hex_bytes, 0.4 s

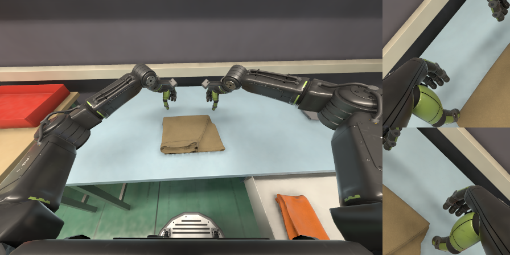R 104 414 525, -6 100 1, -25 -2 97, 54, tips 15 12 125, 21 81 125, 4 81 125, -12 82 122, -27 84 110. L -107 415 531, 5 100 -1, -35 1 -94, 54, tips 15 -12 124, 21 -81 125, 4 -82 125, -12 -82 121, -27 -84 109. Base. Head 0 49. Camera 1376, 0 75 66, 100 0 0

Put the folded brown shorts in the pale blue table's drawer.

8008008008008008007078008008008008008008008008008008008008008008007FE7FD8028008008006EA80080080080080080080080080080080080080080080081D7B7918800800
